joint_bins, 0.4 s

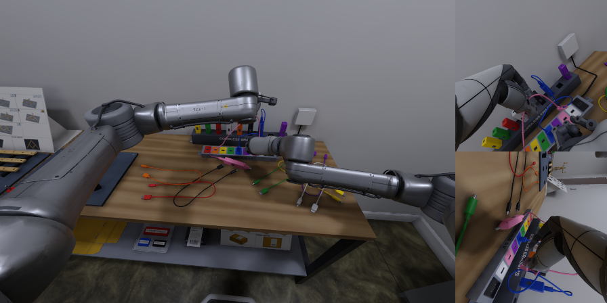R joints 55 53 -71 117 19 -37 -6, 675 -72 94, 79 0 -62, 0 100 0, 13, tips 15 30 134, 16 71 135, 7 47 81, -11 43 72. L joints 80 31 -67 100 41 -78 71, 723 -55 209, 17 -4 -98, -95 26 -17, 0, tips 19 -45 123, 19 -56 125, 7 -48 70, -11 -46 62. Torso joints 652. Base. Head 4 42. Camera 140 5 557, 74 6 -68, 7 -100 0

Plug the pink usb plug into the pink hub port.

112 108 145 127 89 89 152 29 128 129 127 128 127 128 128 128 128 128 128 128 128 128 128 128 128 128 128 0 128 128 128 128 128 128 128 128 128 128 128 128 128 128 128 128 128 128
